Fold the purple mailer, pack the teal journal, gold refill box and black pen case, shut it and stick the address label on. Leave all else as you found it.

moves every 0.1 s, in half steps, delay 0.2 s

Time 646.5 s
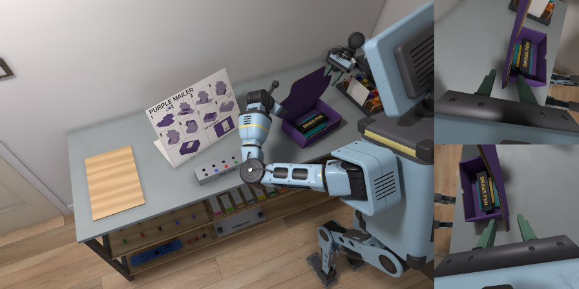C554 R619759528458585468442502581044e704726502 L559759486557572539558498419045e522739390

R501500502500500500470
R500500500500500500500
hold
hold
hold
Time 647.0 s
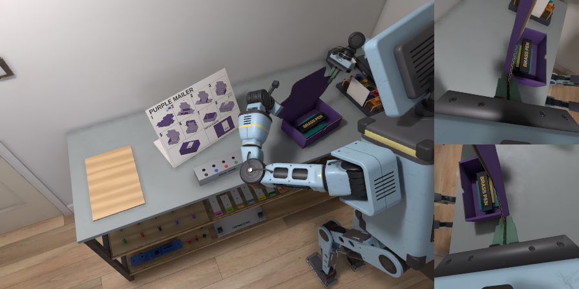C554 R619759528458585468442502581002e705726502 L559759486557572539558498419002e522739390

R502500493500520500500 L505500494500480500500e490496474
R507500488502540499500 L509500489502460501500
R509500483502548501500 L514500485502452501500
R507500483500550500500 L515502487500454500500
R505500484500550500500 L514502491500454500500
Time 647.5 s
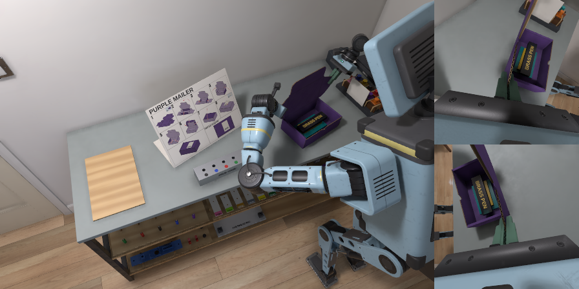C554 R620759526452585478458500591002e710728502 L560759485548572550573500432002e521738385

R503500482500550500500 L516502491500452500500
R503500482500550500500 L519502492500452500500
R501502483500550500500e520500496 L519502494500454500500
R499502484500550500500 L518502497500454500500
R497502484500548500500 L518504497500452500500
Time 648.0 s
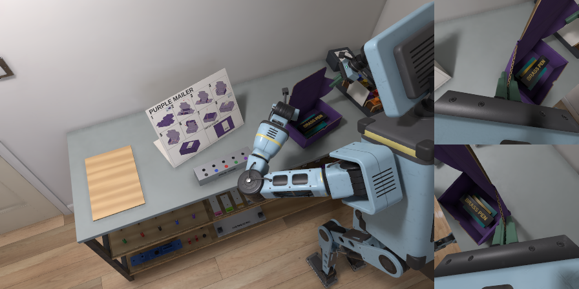C554 R621759521446584503504499600002e722732500 L564759482520571567595501470002e520739379

R495502483500548500500 L516504499502452499500
R495502483500550500500 L517504501502452499500
R493502483498550501500 L518502503501454498500
R493502485498548501500 L518502503501454498500
R493504485501546504500 L518504503504454501500
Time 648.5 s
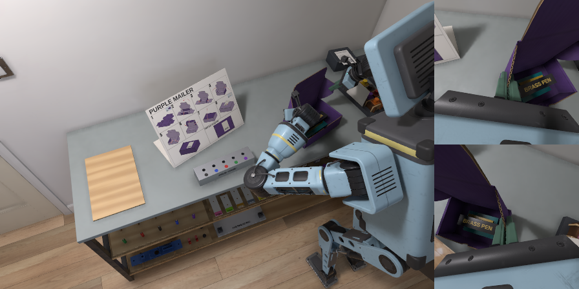C554 R620759517452583528549499587002e721734499 L569759481488570571599502515002e526748388

R493506483506546506500 L519508500509454503500e548528554
R496510480512544511500 L520510498516458505500e546528542
R500514479515540516500 L521514494521462508500e544532528
R506520477524526522500 L521520487529474514500e532532503
R512524478530514524500 L517526482535486519500e514530479
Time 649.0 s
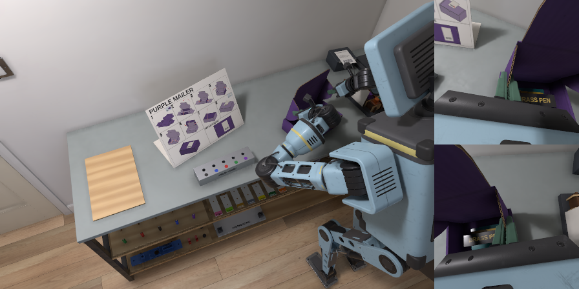C554 R618760512462577552581500559002e712739498 L574760481457562566584501554002e539756403

R514530477537506524500e535540477 L516530478538494522500e504528465
R515532481539502524500e535540472 L514534479539498524500
R514534483539502524500e534542469 L511538482539500524500e514536450
R510534486536502522522e528540468 L512536484536500522500e518538450
R506522492522500512500 L509526487521500512500e511522469
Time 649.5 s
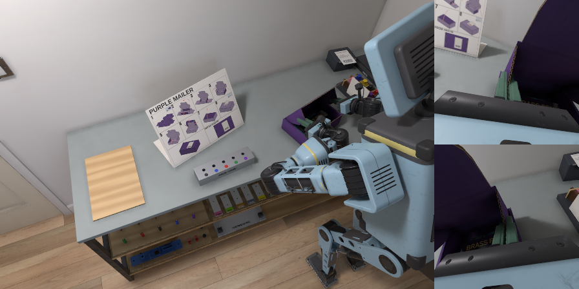C554 R621767506452544576585505552002e719750492 L578767477441524577579497561002e544763399

R501508498507500502500 Le503508489
hold
R501500496497500497500
R512492478489500491500
R525486459479500486500
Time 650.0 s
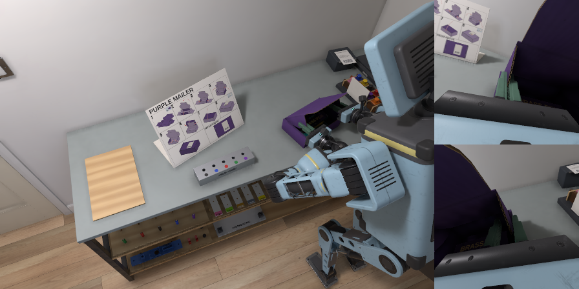C554 R623771504449529581585505552024e723756487 L580770475440507579579496561002e546768392

R532482448473500481500
R531478453475496479507e493484512
R523454480484476476500e522448531
R517428509494452473510e557408543
R517416520497440471500e577386541
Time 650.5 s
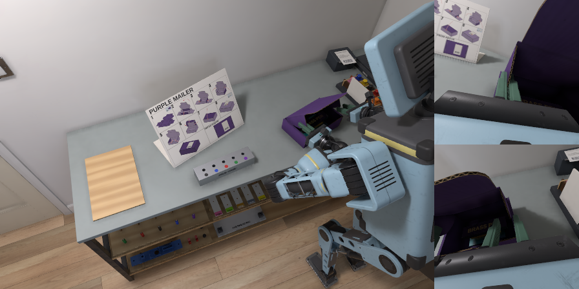C554 R629766493452551571584502555031e722754488 L580770475440507579579496561002e546768392

R516414518500438473508e577382526
R514414517500440473500
R509414516498440473507
R490418507498440473500
R466424498499438475507
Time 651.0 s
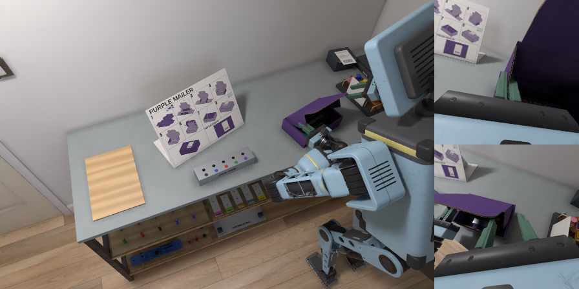C554 R634744498438567541542485589053e739727497 L580770475440507579579496561002e546768392

R438448483499438475500
R420476472500438473507
R414500466499438471500
R414508464500440473508
R413510462501446477500
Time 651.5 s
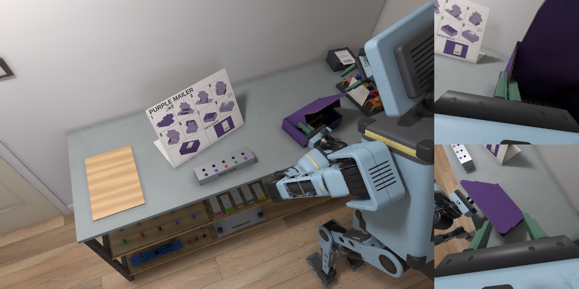C554 R620731495443582504482483597067e726711503 L580770475440507579579496561002e546768392

R409512461500454479510e372478493
R398512462500472487500e378480483
R393510466e388488476
R428506478e431494481
R472504492
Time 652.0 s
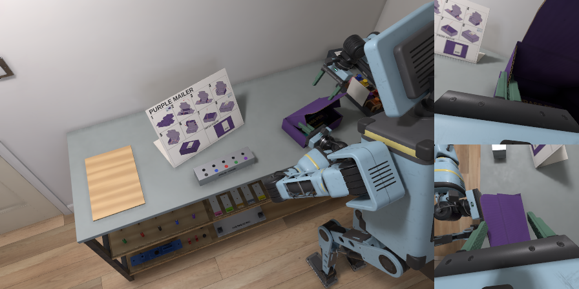C554 R595734484462591484444490582085e692706503 L580770475440507579579496561002e546769392

L500506500498500499500
hold
L498506501
R501502502
R505520509500498500500 L498506501496504499500
R511540515 L496506499494506502500
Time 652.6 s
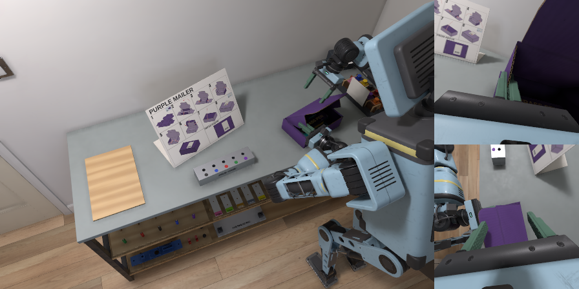C554 R588734482461591485444490582085e683706501 L580770475440507579579496561002e546768392

R516544504 L496506499493508504500
R516536485 L496506499493508504500
R512534479489500493500
R509540487478500484500
R506546492471500480500
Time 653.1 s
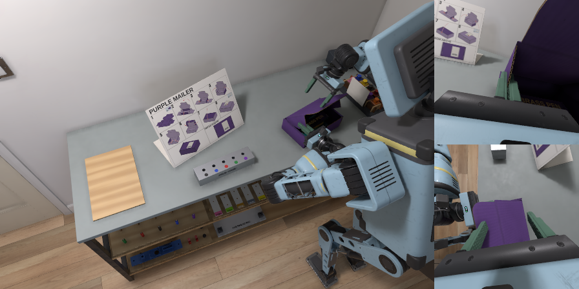C554 R591742482461591485444490582085e687711502 L579770474444507582583500556002e543767390

R503546495471500480500
R500546500473500479500
R497544505473500481494
R494544508481500485500
R491540513491502492469
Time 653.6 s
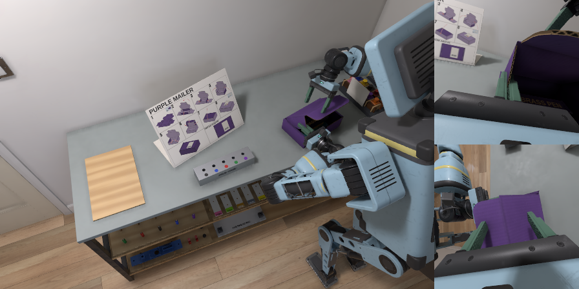C554 R593752480477589462444520581086e681717499 L579770474444506583583501556002e543767390

R487534519504502501500e495504497
R483526526514502510505
R491514513511500507500
R503504495500500500529
R509492487486500490500
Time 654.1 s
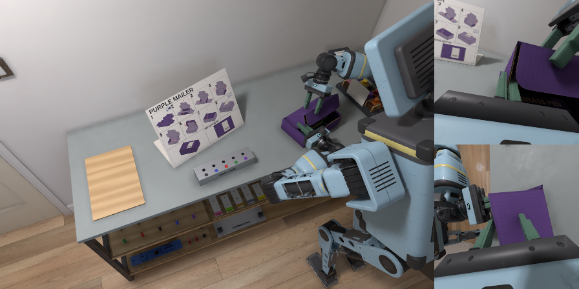C554 R591760483481588456446528579061e677720497 L579770474443507582582502557002e543767390

R509486487476500482500 L502502499497502497520
R502488493481500487500
hold
hold
R502500499 L501500498
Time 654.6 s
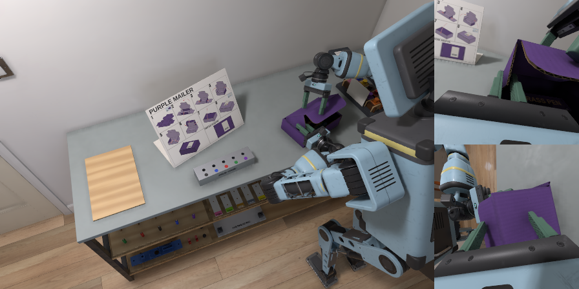C554 R592758481488583445448542575090e674720496 L579771474444508583583501556022e543767390

R502502499 L514498477
L530496453
R501502498 L541494441e532536463
R501502498 L536494441e540542446
L501496443e508518439
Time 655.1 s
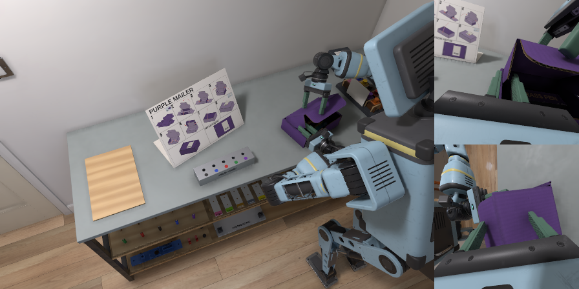C554 R592758481488583445449542575090e674720496 L582770469445509583583501556022e544769388

L463498449499500502500e467486441
L434504483478498515500e452466473
L424506524453494531500e456462514
L419508544438494538500e461458537
L417512544433496535500e462456539
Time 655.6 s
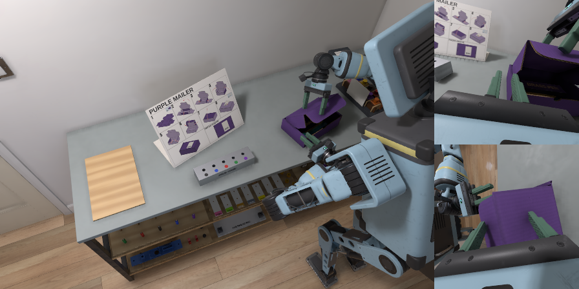C554 R593758480488583445449542575090e674721496 L579770457444512582583509556022e543770375

L416514539429498528500e463452536
L416516534427500522500e467452535
L418520532428504516500e468450531
L423524528426508510495e471452530
L432526523427512500500e475454529
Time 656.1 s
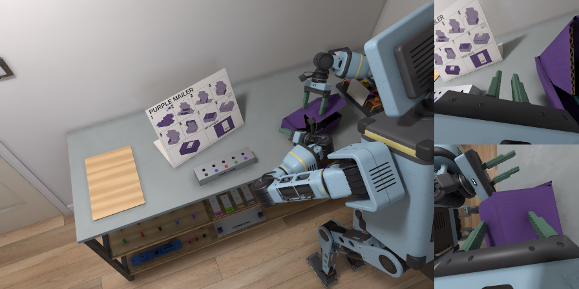C554 R593758480488583445449542575090e674720496 L556773468434540564571562534022e533758385

L441530518428516491496
L455532516431522481500
L470532518435528472497
L489532520445532463500
L505530524455536455500
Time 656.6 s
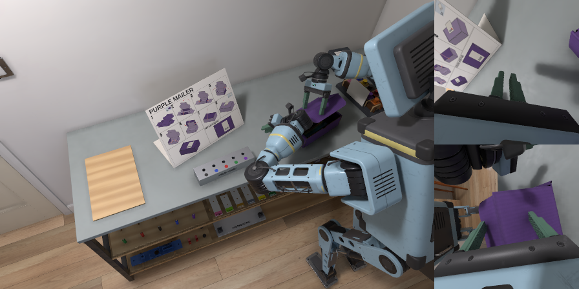C554 R593758480488583445449542575090e674721496 L539780474443575534573565479013e527746392

L521528527465542448500
L535522533478544442496
L548516540492544440500
L556508547503544441495
L562502552515542441500
